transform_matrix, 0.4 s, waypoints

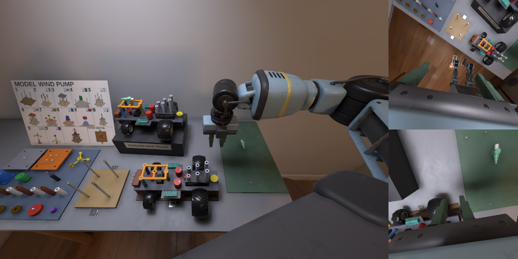R 477 -223 124, 0 1 -100, -33 -94 -1, 30. L 367 225 464, 0 0 -100, 0 -100 0, 110. Base. Head -20 45. Camera 189 -28 536, 66 -24 -71, -34 -94 0
right matrix: 0.943 -0.333 -0.004 0.477 -0.333 -0.943 0.008 -0.223 -0.006 -0.006 -1.000 0.124; gripper: 0.030
left matrix: 1.000 0.000 0.000 0.367 0.000 -1.000 0.000 0.225 0.000 0.000 -1.000 0.464; gripper: 0.110
base: 0.000 0.000 0.000
head: -0.348 0.785

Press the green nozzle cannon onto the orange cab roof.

right matrix: 0.943 -0.333 0.003 0.504 -0.333 -0.943 0.003 -0.373 0.001 -0.004 -1.000 0.061
left matrix: 1.000 0.001 0.000 0.367 0.001 -1.000 0.000 0.225 0.000 0.000 -1.000 0.464
